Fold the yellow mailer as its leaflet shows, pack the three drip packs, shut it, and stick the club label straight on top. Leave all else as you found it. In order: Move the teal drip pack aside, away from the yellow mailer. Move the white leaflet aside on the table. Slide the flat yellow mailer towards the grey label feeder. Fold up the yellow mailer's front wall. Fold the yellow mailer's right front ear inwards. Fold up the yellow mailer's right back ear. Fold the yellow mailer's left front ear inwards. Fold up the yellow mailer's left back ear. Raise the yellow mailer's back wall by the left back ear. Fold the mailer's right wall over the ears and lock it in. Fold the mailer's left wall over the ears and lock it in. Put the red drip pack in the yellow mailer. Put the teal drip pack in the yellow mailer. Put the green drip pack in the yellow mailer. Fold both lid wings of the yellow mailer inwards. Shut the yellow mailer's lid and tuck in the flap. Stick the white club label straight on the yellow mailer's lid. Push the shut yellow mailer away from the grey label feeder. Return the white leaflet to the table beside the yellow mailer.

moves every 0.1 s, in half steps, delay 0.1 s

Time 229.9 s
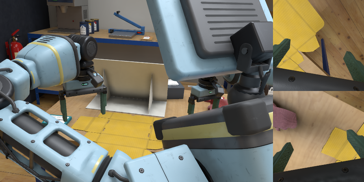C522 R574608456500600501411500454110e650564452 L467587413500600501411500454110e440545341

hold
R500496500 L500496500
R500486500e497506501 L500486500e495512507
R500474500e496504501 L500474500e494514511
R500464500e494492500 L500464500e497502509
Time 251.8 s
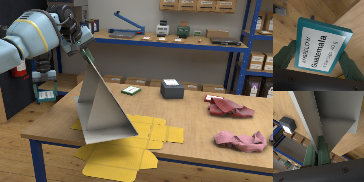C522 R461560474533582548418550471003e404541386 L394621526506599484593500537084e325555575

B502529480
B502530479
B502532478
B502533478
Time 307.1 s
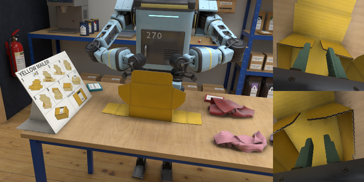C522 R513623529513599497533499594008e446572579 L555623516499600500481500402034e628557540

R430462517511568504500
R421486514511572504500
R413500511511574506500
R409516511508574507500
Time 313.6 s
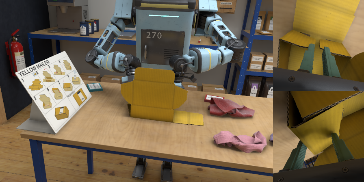C522 R507624524505577436597480484052e445593605 L555624515499600498486498401017e628557541

R488544493509502529500e522500474
R481548493508502520492
R472550496
R472530494502500507486
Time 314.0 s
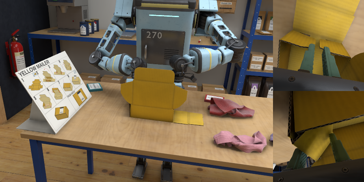C522 R506631523491579439599498483041e449593602 L555624515499600498486498401017e628557541

R481516495
R487510495502502501472
hold
hold
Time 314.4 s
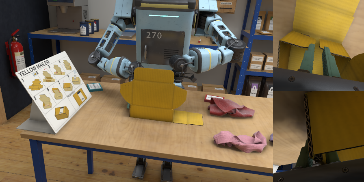C522 R503634522490579439599499483010e448593603 L555623515499600498487498401018e628557541

R496504501500498500500
hold
hold
R496514501500500500508
R495526502
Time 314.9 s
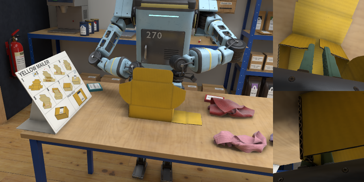C522 R502634521489579439598500483009e448593603 L555624515499600498487498401018e628557541

R495534502
R495540502
R494542500500498500508
R494544500497498501500
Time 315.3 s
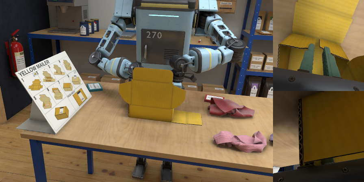C522 R503636522490580441598500482010e449593603 L555624515499600498487498401018e627557541

hold
R492542497
hold
hold
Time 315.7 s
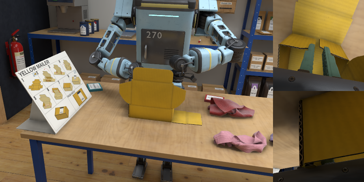C522 R503636522490581442598500482010e449593602 L555624515499600498487498401017e627557541

hold
hold
R496526492 L505484504503504499513
R500512489491500501500 L511460506505504498493
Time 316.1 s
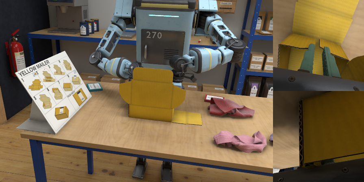C522 R503636522490581443599500483009e449593602 L556623516500600499485499401022e628557541

R498510489 L528462504503472499500
R498510489 L550486503502436501470
L564508500502420501500
L569514497501416498500e557504525
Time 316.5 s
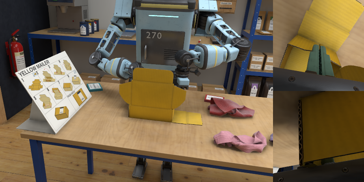C522 R503635521490580441598500483009e449594602 L565618517500600500523500403000e638556543

L572518490501416498500e556504527
L576524485500418500500e556508529
L580528485502416501500e554508533
L578528484502416501500
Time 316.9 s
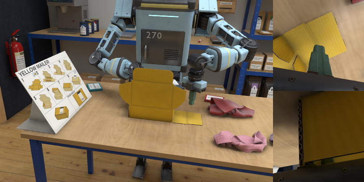C522 R503635521490580440598500483009e449594602 L580622515500600500571500429000e647557548

L576526483501418498500
L571526486501422498500
L545516489500452500500
L517508495500484500500
